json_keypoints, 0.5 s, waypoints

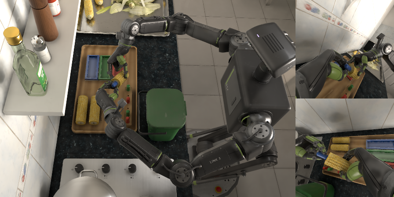R 574 -105 163, -32 73 -60, 88 0 -47, 39, tips 14 25 124, 24 78 125, 6 80 125, -10 43 56, -22 42 51. L 600 -27 203, -33 -86 -40, -89 42 -16, 3, tips 13 -36 123, 22 -61 127, 6 -46 122, -10 -43 56, -22 -42 50. Base. Camera 520 642 1227, -6 -51 -86, -100 -1 7
{"right": {"points": [612.7, -193.2, 234.7, 548.4, -105.1, 176.7, 600.1, -105.0, 149.2], "thumb": [13.8, 25.5, 123.9], "index": [23.6, 78.5, 125.5], "middle": [5.6, 79.5, 125.4], "ring": [-9.9, 43.1, 56.2], "little": [-21.9, 41.9, 51.0]}, "left": {"points": [639.9, 76.3, 250.5, 590.3, -21.9, 201.2, 610.5, -31.4, 204.8], "thumb": [12.6, -35.8, 123.1], "index": [22.4, -60.6, 126.7], "middle": [6.0, -46.3, 121.6], "ring": [-10.1, -42.9, 56.0], "little": [-22.0, -42.0, 50.5]}, "base": [0.0, 0.0, 0.000]}

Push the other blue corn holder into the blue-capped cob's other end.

{"right": {"points": [612.7, -193.6, 234.8, 555.1, -105.5, 173.2, 593.4, -105.4, 152.8], "thumb": [17.8, 54.9, 113.6], "index": [21.9, 61.9, 122.3], "middle": [5.3, 64.0, 121.3], "ring": [-10.0, 42.9, 56.1], "little": [-21.5, 41.9, 50.9]}, "left": {"points": [639.5, 76.5, 250.0, 579.7, -16.9, 198.9, 620.6, -36.0, 206.3], "thumb": [14.6, -25.9, 124.3], "index": [21.9, -67.9, 125.5], "middle": [5.9, -66.1, 124.4], "ring": [-10.1, -40.9, 63.4], "little": [-22.1, -39.9, 54.6]}, "base": [0.0, 0.1, 0.000]}
